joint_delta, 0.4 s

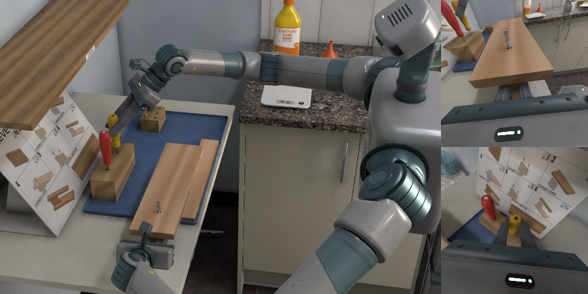R joints 69 36 -57 89 -118 65 13, 825 -168 159, 60 38 -71, 54 -84 0, 27. L joints 49 46 -60 93 -58 52 -70, 610 103 31, 4 -91 -41, -100 -4 0, 18. Torso joints 740. Base. Camera 201 1258 1136, 17 -81 -56, -98 -21 0

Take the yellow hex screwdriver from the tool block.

R508499502499505507499473 L500499498499499500500482 B500500500
